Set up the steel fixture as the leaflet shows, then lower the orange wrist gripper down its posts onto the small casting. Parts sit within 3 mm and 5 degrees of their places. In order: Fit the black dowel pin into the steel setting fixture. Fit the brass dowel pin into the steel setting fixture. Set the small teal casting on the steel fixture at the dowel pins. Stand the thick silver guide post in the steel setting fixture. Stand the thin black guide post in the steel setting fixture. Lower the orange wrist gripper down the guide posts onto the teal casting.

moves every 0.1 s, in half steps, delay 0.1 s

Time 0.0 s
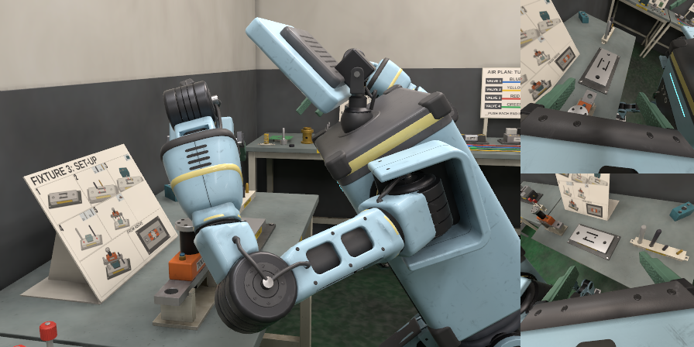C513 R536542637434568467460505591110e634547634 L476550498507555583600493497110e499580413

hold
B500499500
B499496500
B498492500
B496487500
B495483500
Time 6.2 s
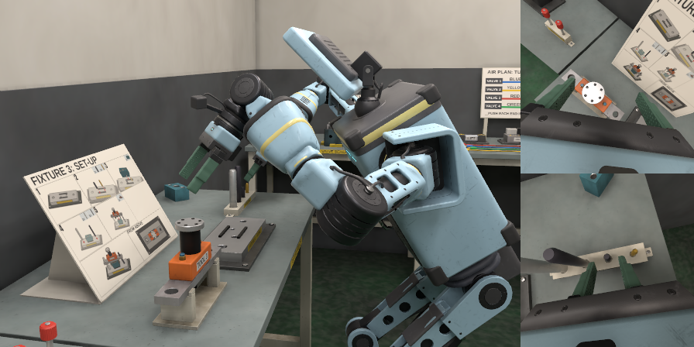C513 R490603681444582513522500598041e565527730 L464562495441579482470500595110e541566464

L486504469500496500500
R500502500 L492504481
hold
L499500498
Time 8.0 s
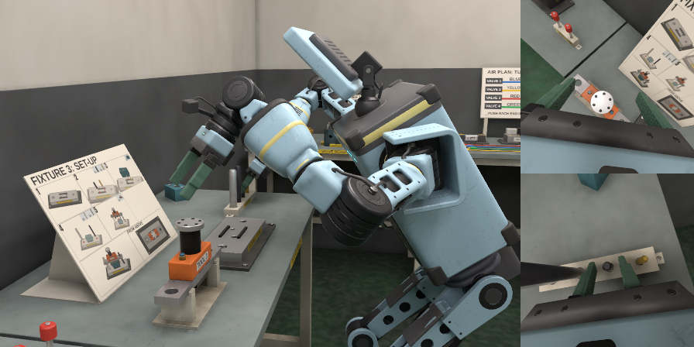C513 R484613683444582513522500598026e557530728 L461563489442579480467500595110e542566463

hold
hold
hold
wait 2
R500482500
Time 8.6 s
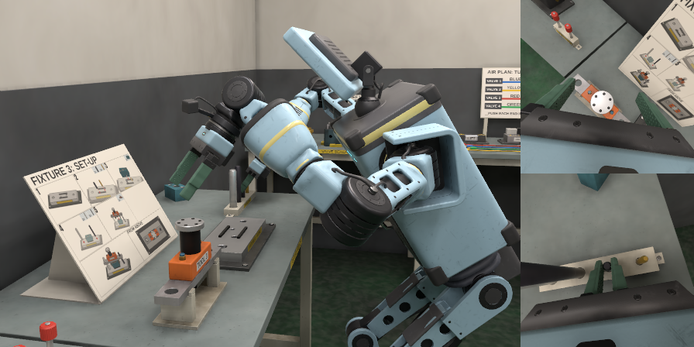C513 R484613683444582513522500598015e557530728 L461563489442579480467500595110e542566463

R502464501
R514450504498496499500
R525450507495492497500
R536456510491488497500
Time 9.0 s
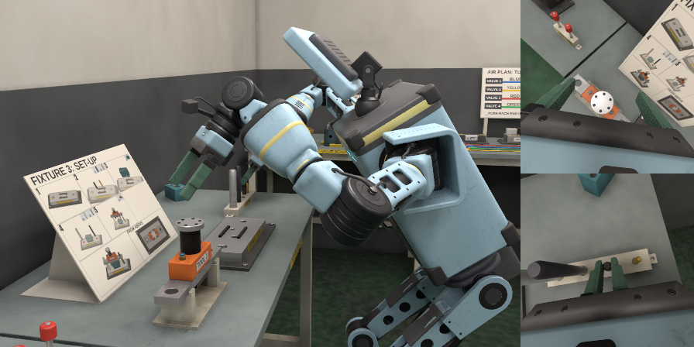C513 R486605683445583510520501598015e562529729 L461563489442579480467500595110e542566463

R543468510488484495500
R545472510488482495500
R538480508491484497500
R528488502491486498500e537612525
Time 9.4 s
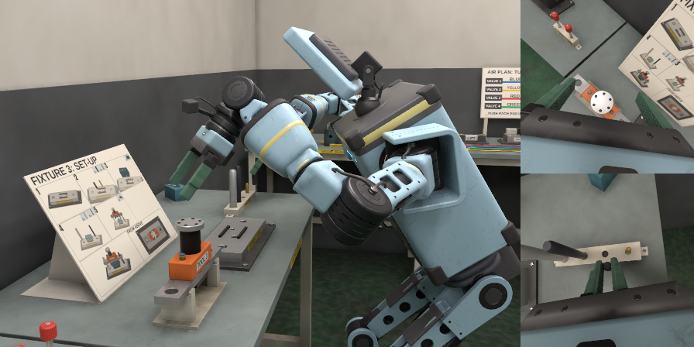C513 R496598685446584496507510599015e582546740 L461563489442579480467500595110e542566463

R518492499494488500500e514642519
R516494499494490500500
R520496503496490499500
R521496502494488500500
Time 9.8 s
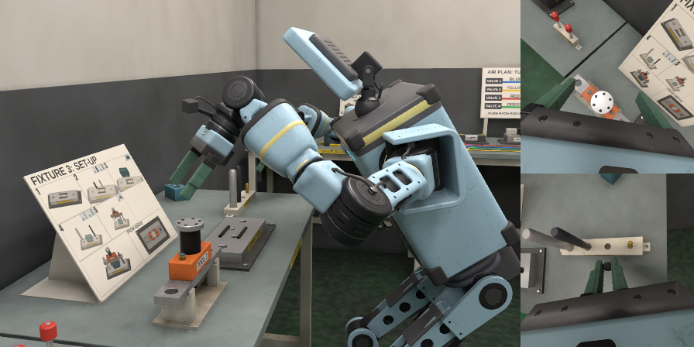C513 R500596685447584486498515599015e583576741 L461563489442579480467500595110e542566463

R525494499492482500500
R527496492489474503500
R521502485485468506500
R512508478486466510500
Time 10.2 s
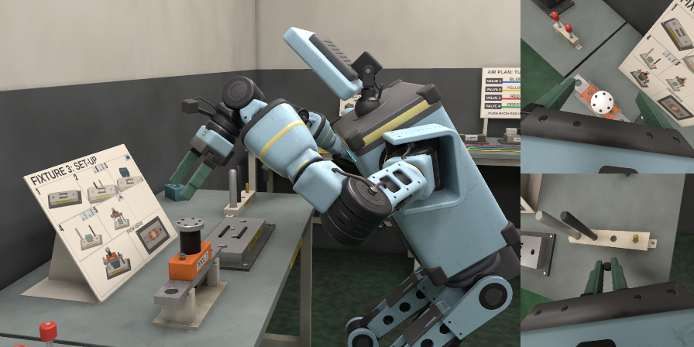C513 R505595684448581473483521596015e585590738 L461563489442579480467500595110e542566463

R501514468489468512500
R494518458489468514500
R483520444490468516500
R476520428493470517500e477524486
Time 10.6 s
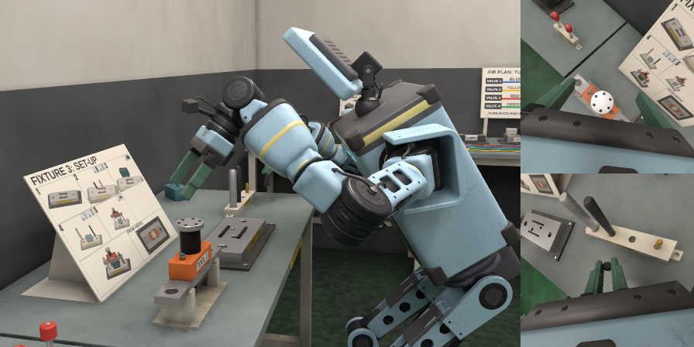C513 R504599675450572452455526585015e586603732 L461563489442579480467500595110e542566463

R470516413496476516500e455512490
R465512404500482515500e436504490
R465504402503492510500e413506480
R468498399506500505500e393516463
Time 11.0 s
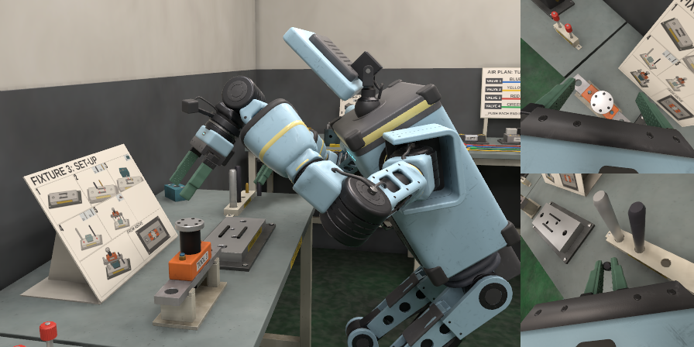C513 R498601658451567444441522578015e578604731 L461563489442579480467500594110e542566463

R470492398509504502500e378522442
R470488400511508501500
R472484400511512501500
R475482401510514499500
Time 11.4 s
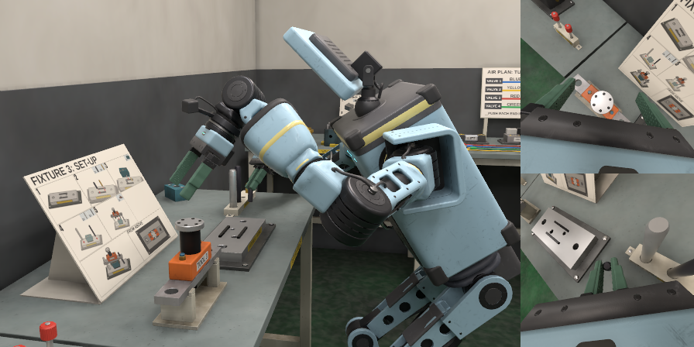C513 R491600633448571452445515582015e546608714 L461563489442579480467500594110e542566463

R475482403511514497500
R501504502500500500500
hold
hold
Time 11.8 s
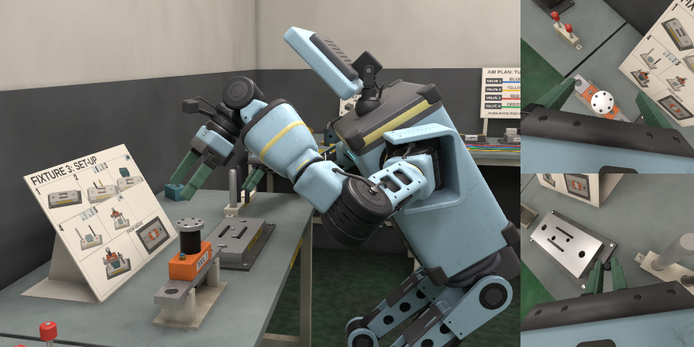C513 R490599630447571454446513583015e542608710 L462563489442579480467500595110e542566463

R498502501499500498500
hold
R498500501500500500500
Re500490508
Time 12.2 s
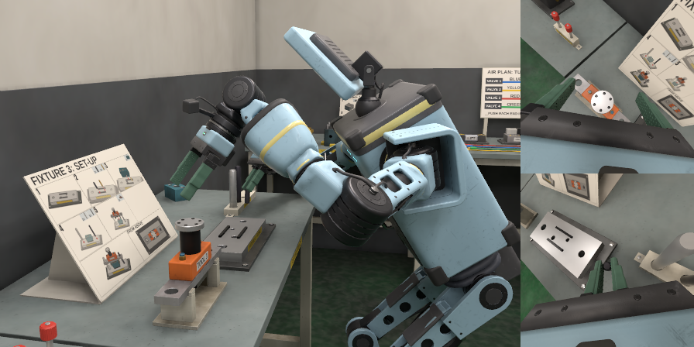C513 R490599630447572455447513584015e542608710 L462563489442579480467500595110e542566463

Re501482516
Re501480518
hold
hold
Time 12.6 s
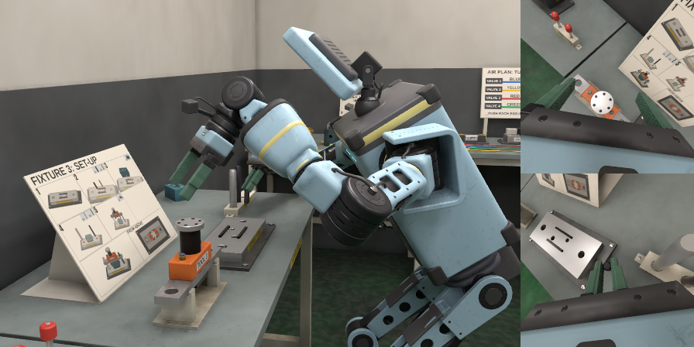C513 R490599630447572455446513583015e542605712 L461563489442579480467500594110e542566463

hold
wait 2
Re501478516
Re501454533
Re501442537
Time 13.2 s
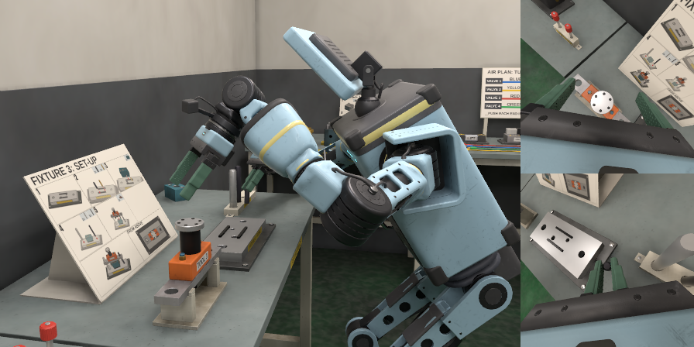C513 R490599630447572455447513583015e542600716 L461563489442579480467500595110e542566463

Re502442535
Re503444530
R499498502e504444526
Re503446524
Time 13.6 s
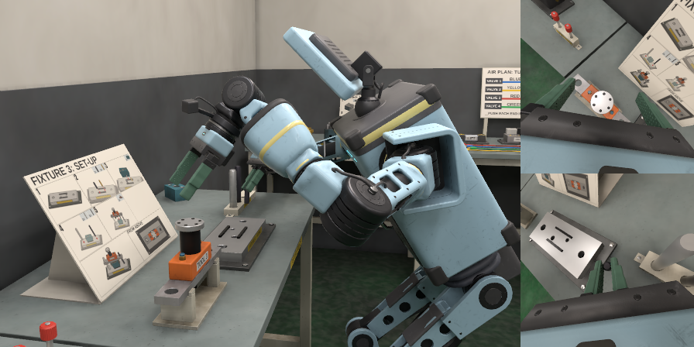C513 R490599630447572455446513583015e543588723 L461563489442579480467500595110e542566463

Re504448520
Re503456516
hold
hold
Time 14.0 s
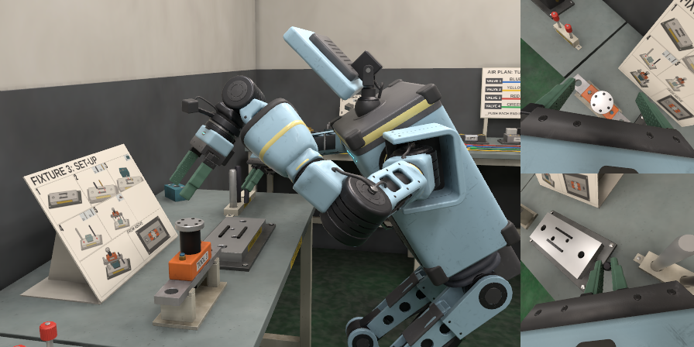C513 R490599630447572455446513583015e543580726 L461563489442579480467500594110e542566463

hold
hold
R498496480
R495490456500502500500
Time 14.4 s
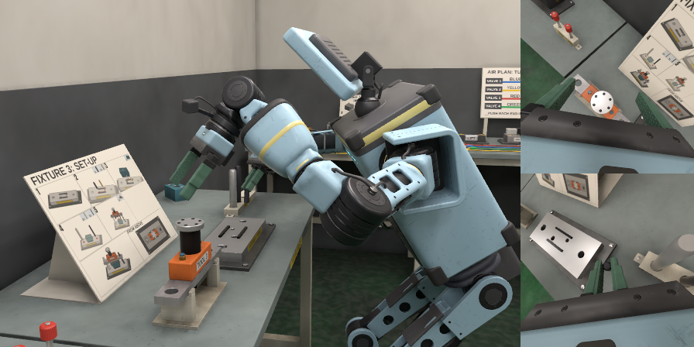C513 R490599630447572455446513583015e543580726 L461563489442579480467500595110e542566463

R490480432502504499500e427498438
R486470419504506501500
R486462412508510500500
R488460412510512497500
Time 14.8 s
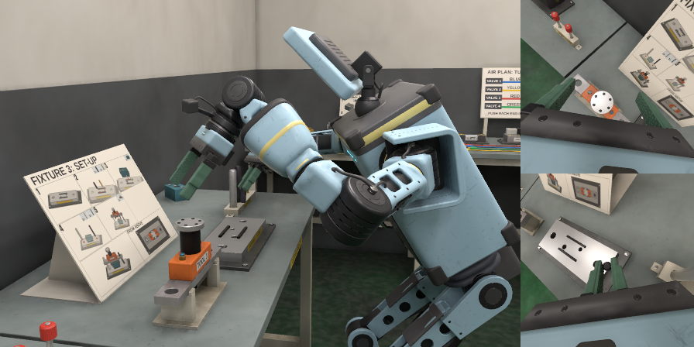C513 R487594615446573458449512585015e529579713 L461563489442579480467500594110e542566463

R486458412510514497500
R488462412510514497500e438452383
R490472409510514497500e451452385
R489486407510514497500
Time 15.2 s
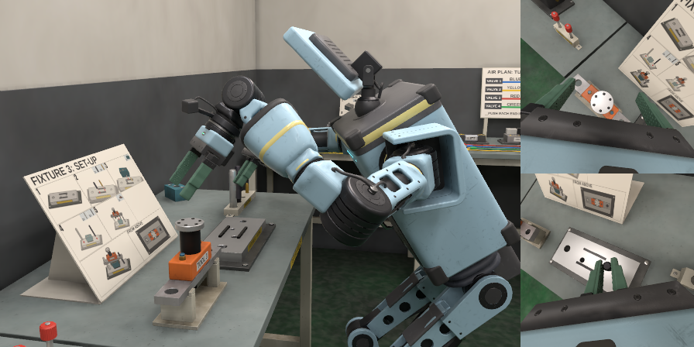C513 R485586595444577469458506591015e512572688 L461563489442579480467500594110e542566463

R490512409509512495500
R490534417509512495500
R492550431508510498500
R494556445506508498500
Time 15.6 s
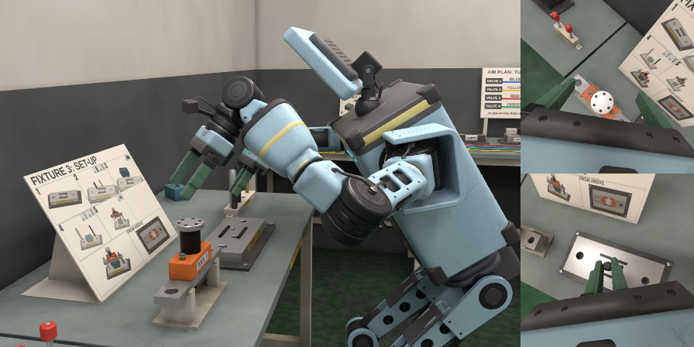C513 R483590577445581481467500595015e507567664 L461563489442579480467500594110e542566463

R497554463
R498546478500502500500
R498534488
R500524494
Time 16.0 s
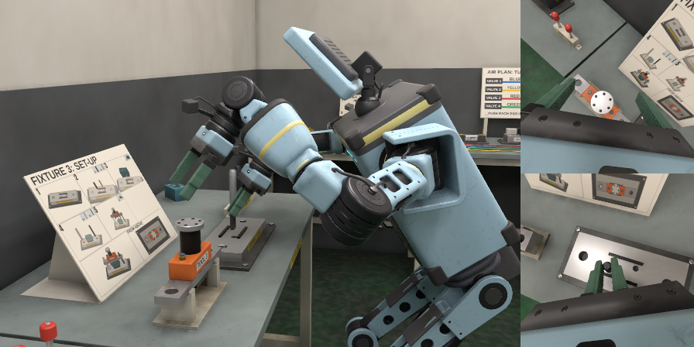C513 R482601569445582484471499596015e507571654 L461563489442579480467500595110e542566463

R500512500
hold
hold
hold
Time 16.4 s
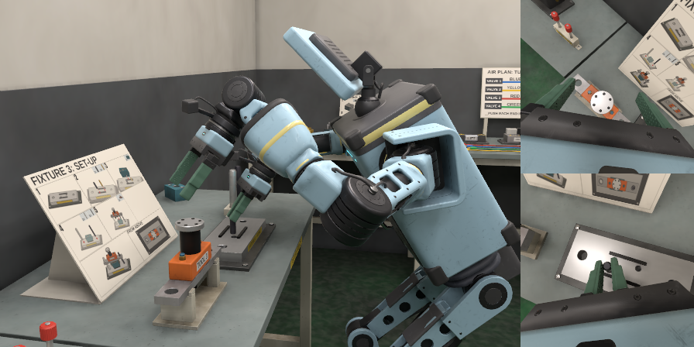C513 R482603569445582484470499596015e507573654 L461563489442579480467500595110e542566463

hold
R504502499
R506506500
R504510501
R500510500
R500510500
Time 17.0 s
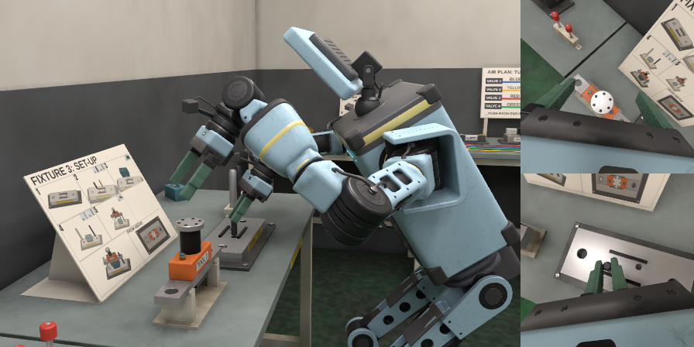C513 R483605569445582484470499596015e507574654 L461563489442579480467500595110e542566463

R500512500
R500512500
R500510500
R500510500
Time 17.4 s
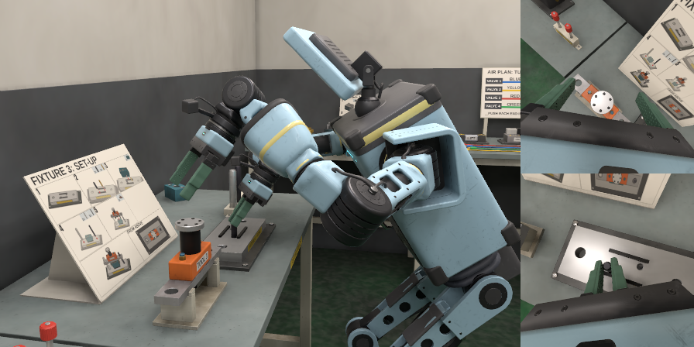C513 R483607569445582484470499596015e507575654 L461563489442579480467500595110e542566463

R500510500
R500510500
R500512500
R500512500
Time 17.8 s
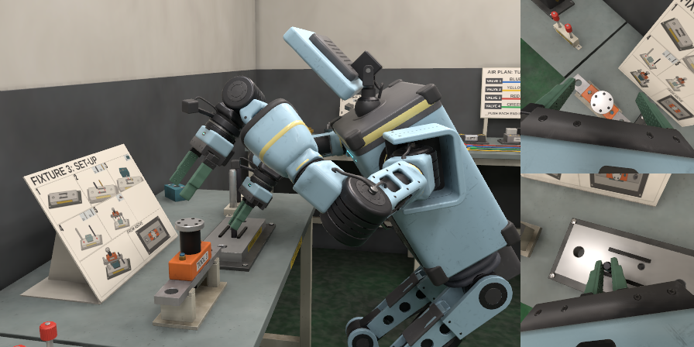C513 R483609569445582484470499596015e508577654 L461563489442579480467500595110e542566463

R500510500
R500510500
R500510500
R500506500
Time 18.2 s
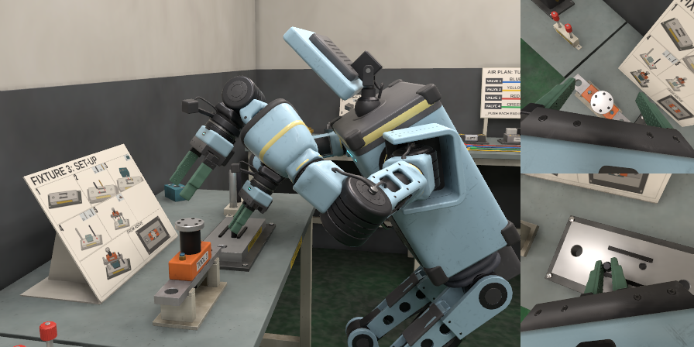C513 R483611569445582484471499596015e508578654 L461563489442579480467500595110e542566463

hold
R500506500501498498500
hold
hold
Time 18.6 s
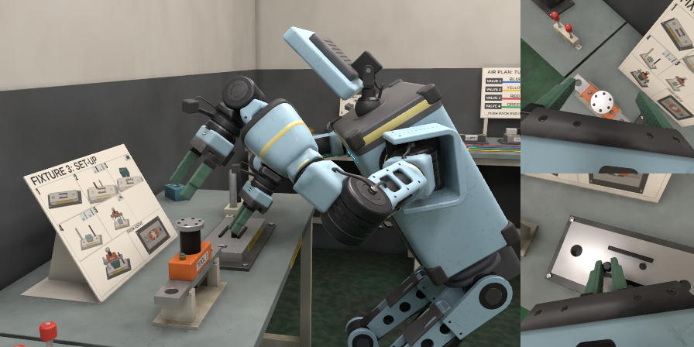C513 R483611569445582483470499595015e508578655 L461563489442579480467500595110e542566463

R500500500500500500500
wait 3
R500500500500500500522
hold
hold
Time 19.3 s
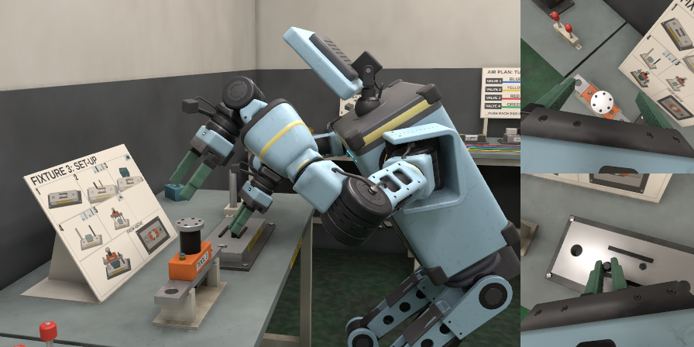C513 R483611569445582483470499595019e508578655 L461563489442579480467500595110e542566463

hold
hold
hold
R511486503502500499500
R528466508
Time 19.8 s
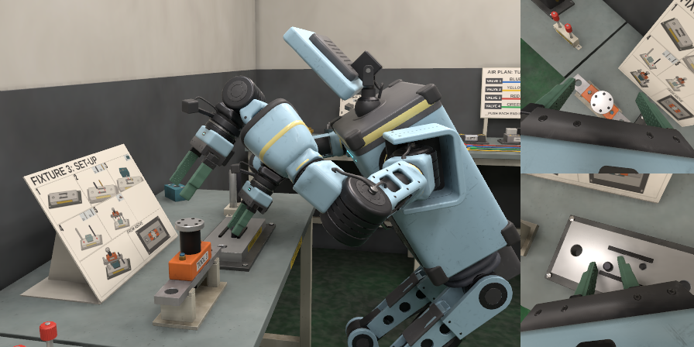C513 R483611569445582483470499595037e508577655 L461563489442579480467500595110e542566463

R542442515500504500500
R551426522500508500500e493434504
R553420536500514500500e493396512
R549426552500522500500e499380525
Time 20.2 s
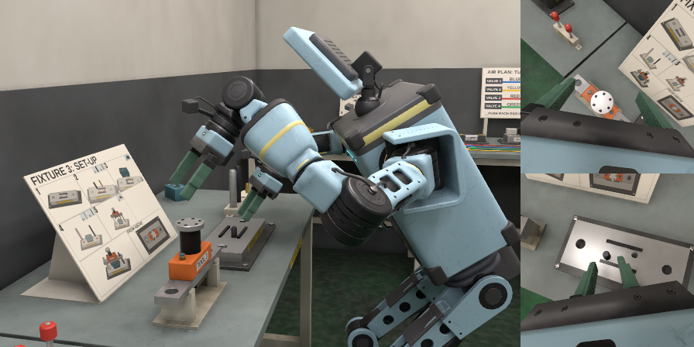C513 R491600572445582485472499596037e507570655 L461563489442579480467500595110e542566463

R536450573499526498500e507392544
R521472590499530498500e516404560
R507496607499532498500e521424577
R498510613499532498500e526440582
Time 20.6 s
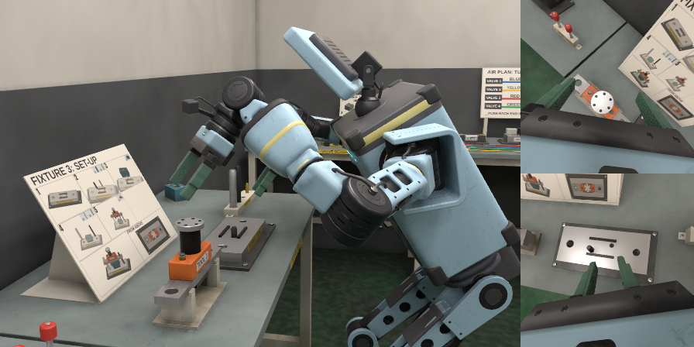C513 R499589589443582496493500600037e509544668 L461563489442579480467500595110e542566463

R495516616499532498500e528460588
R495516616501532498500e526486588
R495516616502530499500e528504586
R495516616500528500500
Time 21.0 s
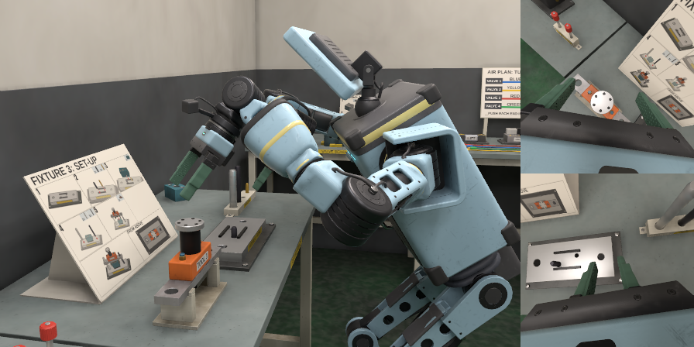C513 R498592611444582508513500599037e514539683 L461563489442579480467500595110e542566463

R494516614500528500500
R497516616500528500500
R497514616502526499500e554520590
R496514614502524499500e563514586
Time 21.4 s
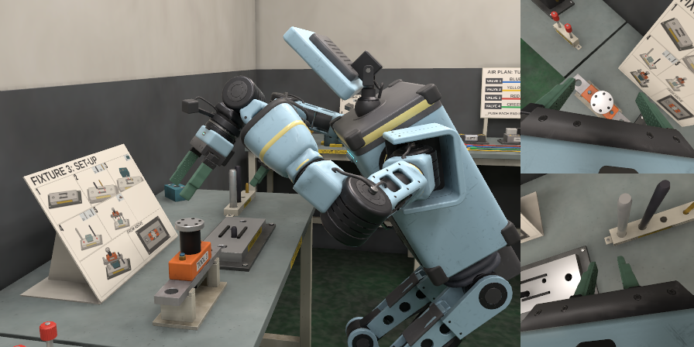C513 R496596639447582520536500593037e525545708 L461563489442579480467500595110e542566463

R496514614500522500500e573518585
R499514615500522500500
R496512614500520500500
R496514612500518500500
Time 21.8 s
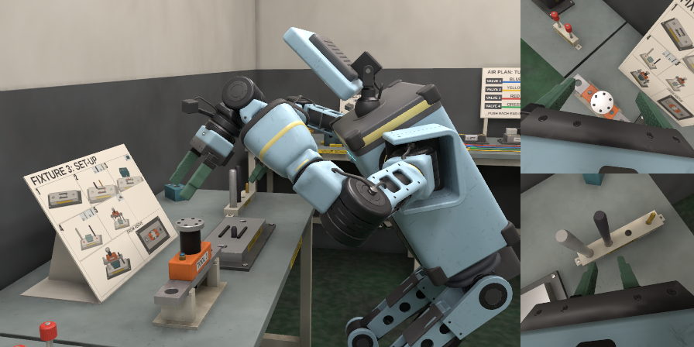C513 R496599664451582529551500586037e542550726 L461563489442579480467500595110e542566463

R496514606500514500500
R496514597502510499500e580524545
R495514583e570518533
R496512564500502500500e557514523
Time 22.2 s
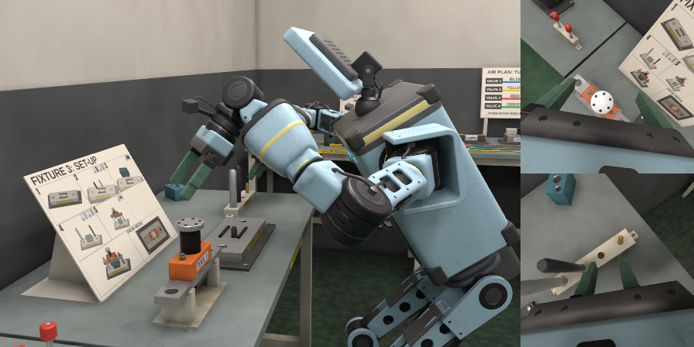C513 R494601684454582533558500581037e556555734 L461563489442579480467500595110e542566463

R494512543
R495510525
R497506511
hold
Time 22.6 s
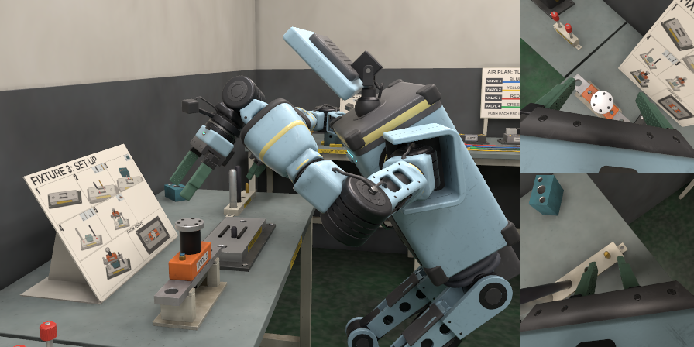C513 R493604694454582533559500581037e565558738 L461563489442579480467500595110e542566463

R500500500
hold
R498502501
R489514503
R479526508
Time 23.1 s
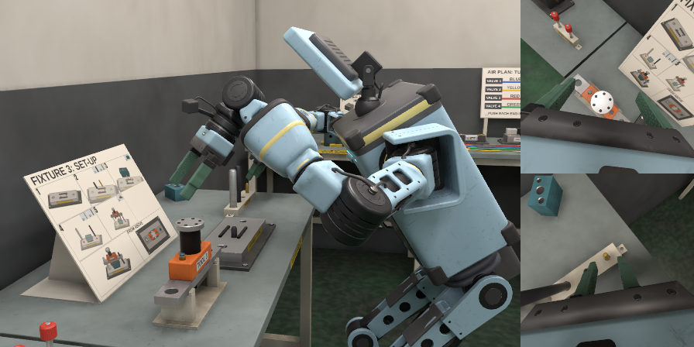C513 R492605695454582533559500581037e565558738 L461563489442579480467500595110e542566463

R477534513
R479534515
R486528510
R492518507
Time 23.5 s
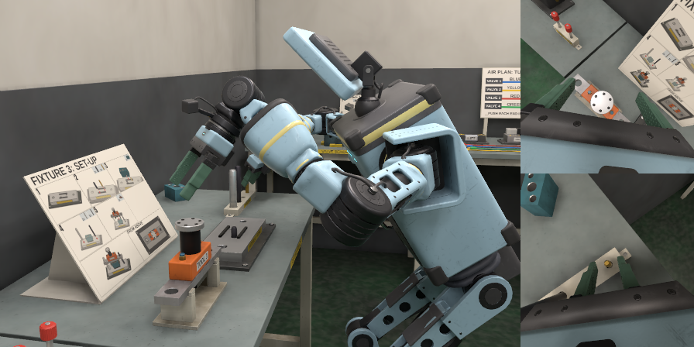C513 R488612697454582533559500581037e563560738 L461563489442579480467500595110e542566463

R495508504
hold
hold
R500500500500500500463
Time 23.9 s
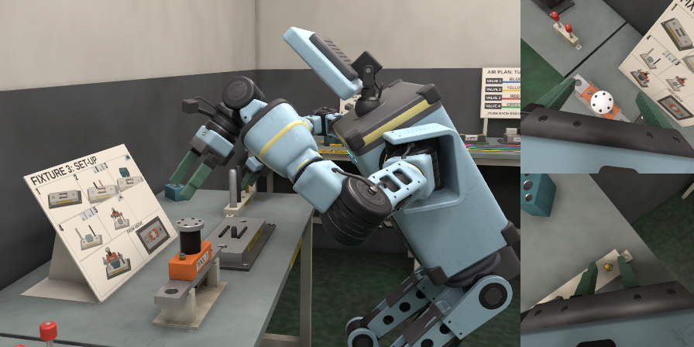C513 R487613698454582533559500581037e563560738 L461563489442579480467500595110e542566463

hold
hold
hold
hold
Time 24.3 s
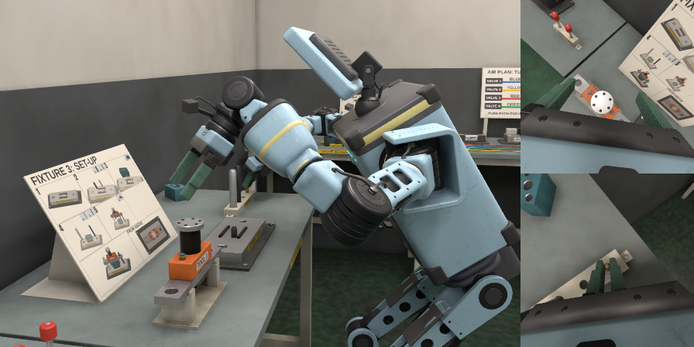C513 R487613698454582533559500581011e563560738 L461563489442579480467500595110e542566463

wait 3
R500482500
R501466498
R502464491
R504472478
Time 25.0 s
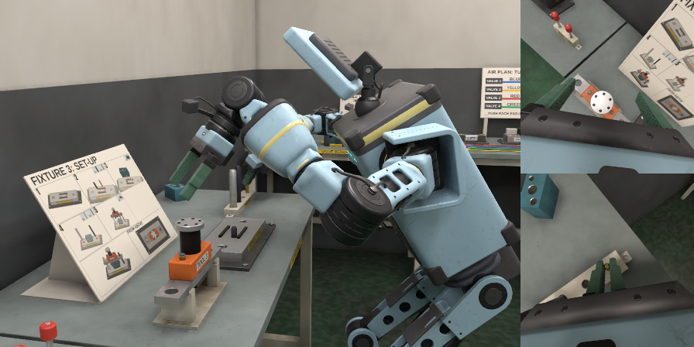C513 R487609697454582533559500581011e563559738 L461563489442579480467500595110e542566463

R508476450500498500500
R514478423500494500500e449478478
R515480404502486501500e436472469
R514484394500478500500e432474462
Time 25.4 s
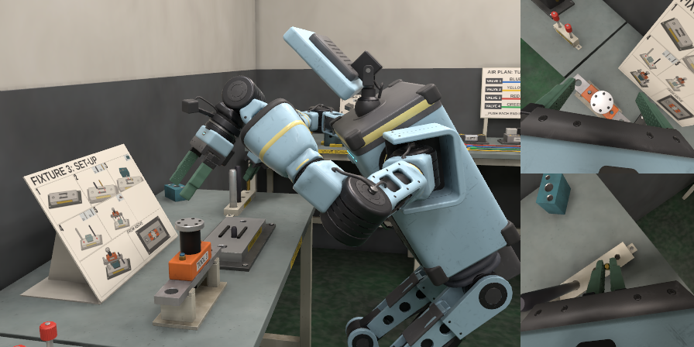C513 R490603685453582532556500583011e553555733 L461563489442579480467500594110e542566463

R511488390500472500500e431480458
R507490389500468500500e432478454
R500492387500466500500e430480446
R495492387499466498500e432478439
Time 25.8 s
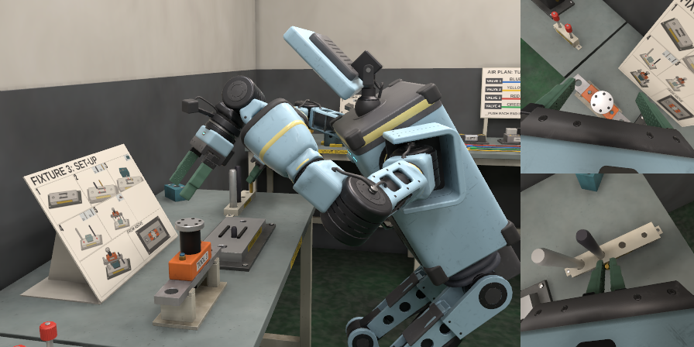C513 R492601662447582522537499593011e538550723 L461563489442579480467500594110e542566463

R489494386499466498500
R486496389500468500500
R479498389498468501500e442494432
R475498388498466501500e449490427
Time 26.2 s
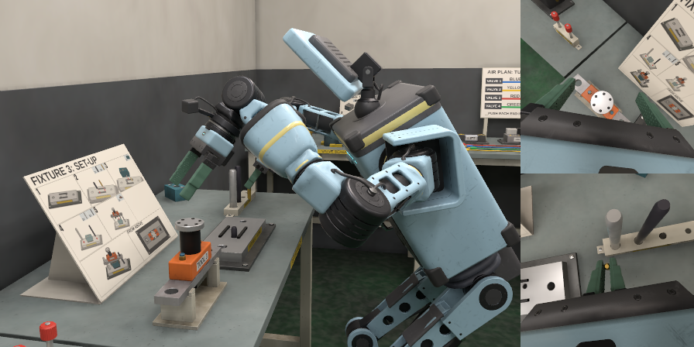C513 R490600640444582510517499599011e527548712 L461563489442579480467500595110e542567463

R471500390500466500500e454494428
R472504392500466500500e459504431
R472502392498466501500e464504429
R474502393498468501500e469502430
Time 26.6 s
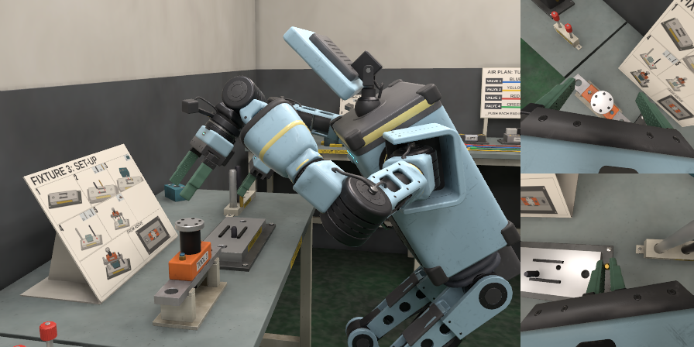C513 R484600613444583494489499599011e515547692 L461563489442579480467500594110e542566463

R480502397499474502500
R487506406501480502500
R491506421500488500500
R495510441
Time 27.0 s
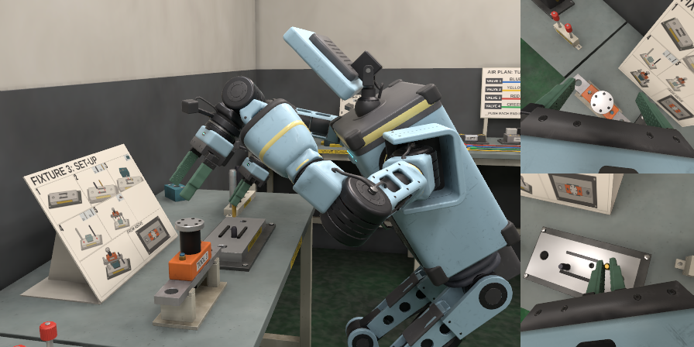C513 R481601592445582485471499596011e510548676 L461563489442579480467500594110e542566463

R497514463
R498514480
R500508492
hold
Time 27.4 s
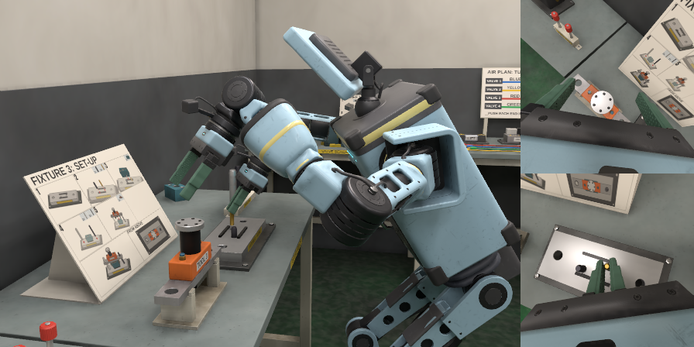C513 R481604585446582484471499596011e508550671 L461563489442579480467500594110e542566463

hold
R501502502
R501504502
R501506504500498500500e502496506
R502508501
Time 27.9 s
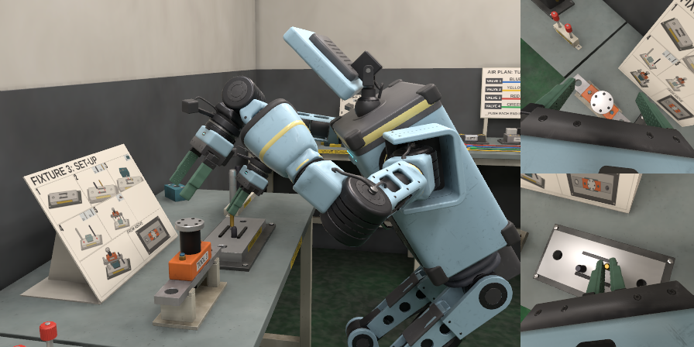C513 R481604585446582484470499596011e508550671 L461563489442579480467500595110e542566463

R502508501
R500510500
R498512501
R500512500
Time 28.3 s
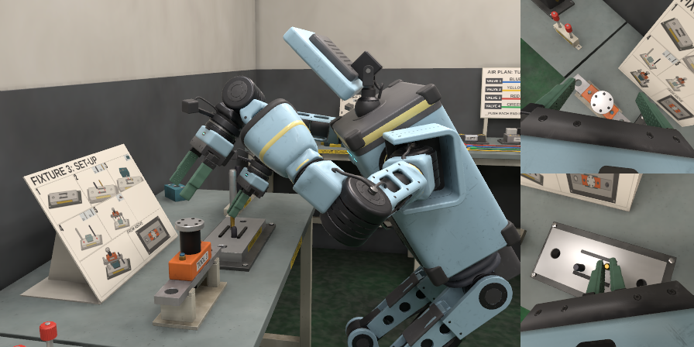C513 R481606585446582483470499595011e508551671 L461563489442579480467500595110e542566463

R501512502
R501512502
R501510502
R501510502
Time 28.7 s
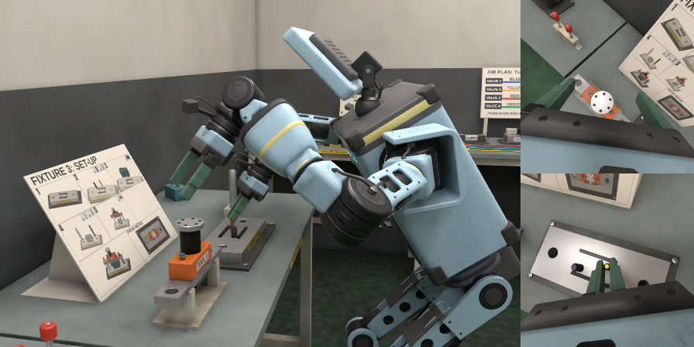C513 R481609585446582483470500595011e508553671 L461563489442579480467500595110e542566463

R501510502
R501512502
R501512502
R501512502
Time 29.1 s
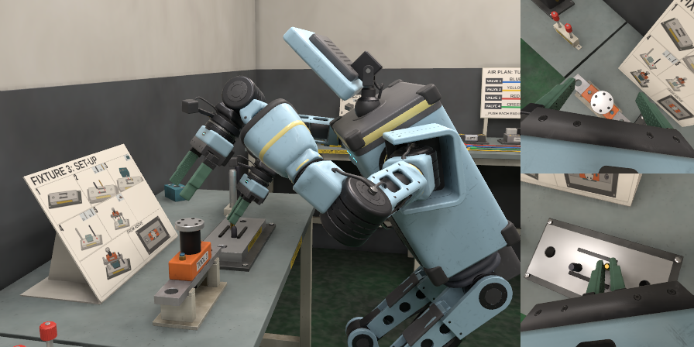C513 R481611585446582483470500595011e508554671 L461563489442579480467500595110e542566463

R501510502
R501506502
hold
hold
R500500500500500500500
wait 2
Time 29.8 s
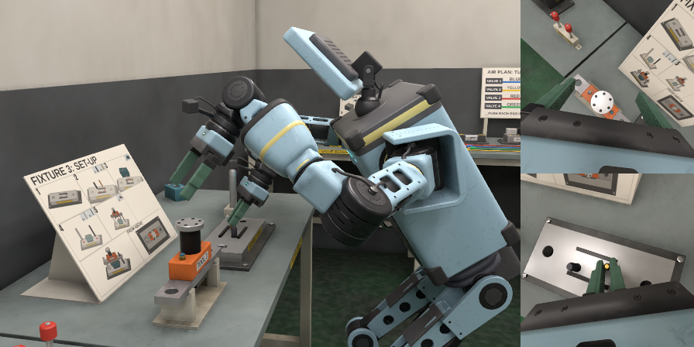C513 R481612585445582483470500595011e508555671 L461563489442579480467500595110e542566463

hold
R500500500500500500523
hold
hold
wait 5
